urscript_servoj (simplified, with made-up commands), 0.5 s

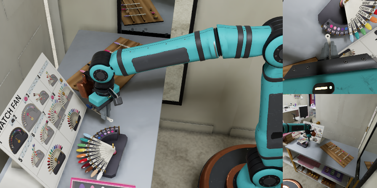R joints 12 7 103 -1 70 34, 697 -134 859, 0 -1 -100, 72 70 -1, 8. Camera 697 738 1729, -11 -74 -66, -99 12 3
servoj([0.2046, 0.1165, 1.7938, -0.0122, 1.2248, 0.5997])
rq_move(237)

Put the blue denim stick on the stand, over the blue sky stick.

servoj([0.0642, 0.0985, 1.8291, -0.0003, 1.2105, 0.7592])
rq_move(255)
